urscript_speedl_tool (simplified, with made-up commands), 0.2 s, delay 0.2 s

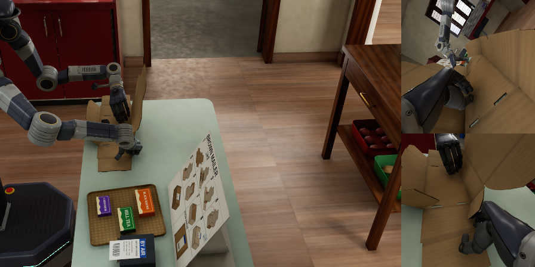R -271 1307 1559, -35 94 8, 48 11 87, 26, tips 17 18 106, 16 76 107, 6 43 74, -10 40 66, -22 39 59. L -310 1293 1789, 31 86 -40, 3 42 91, 4, tips 14 -38 123, 21 -57 125, 4 -57 125, -12 -58 122, -27 -60 109. Base. Camera 2054, 2 60 80, 100 -4 0

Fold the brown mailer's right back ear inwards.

right: speedl(in_tool([0.075, 0.055, 0.013, 0.01, -0.62, -0.19]), a=5)
right: rq_move(187)
right: set_thumb([0.000, 0.000, 0.000])
right: set_index([0.000, 0.000, 0.000])
right: set_middle([0.000, 0.000, 0.000])
right: set_ring([0.000, 0.000, 0.000])
right: set_little([0.000, 0.000, 0.000])
left: speedl(in_tool([0.000, 0.000, 0.000, 0.00, 0.00, 0.00]), a=5)
left: rq_move(187)
left: set_thumb([0.000, 0.000, 0.000])
left: set_index([0.000, 0.000, 0.000])
left: set_middle([0.000, 0.000, 0.000])
left: set_ring([0.000, 0.000, 0.000])
left: set_little([0.000, 0.000, 0.000])
set_base([0.000, 0.000, 0.00])
